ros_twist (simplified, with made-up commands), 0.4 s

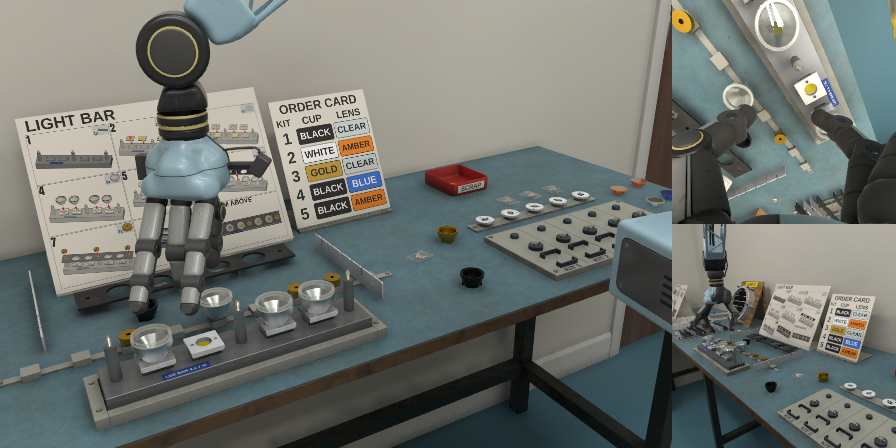R 498 597 930, -3 2 -100, -90 44 4, 64, tips 0 -44 176, 30 125 157, 0 43 178, -30 125 157. Base. Camera -289 663 1308, 88 -28 -39, -32 -95 -4

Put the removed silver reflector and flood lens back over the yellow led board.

twist: {linear: {x: 0.115, y: -0.034, z: -0.002}, angular: {x: 0.01, y: 0.01, z: -1.54}}
gripper: {position: 0.064}
thumb: {thumb_x: 0.000, thumb_y: 0.000, thumb_z: 0.000}
index: {index_x: 0.000, index_y: 0.000, index_z: 0.000}
middle: {middle_x: 0.000, middle_y: 0.000, middle_z: 0.000}
ring: {ring_x: 0.000, ring_y: 0.000, ring_z: 0.000}
cmd_vel: {linear: {x: 0.000, y: 0.000}, angular: {z: 0.000}}
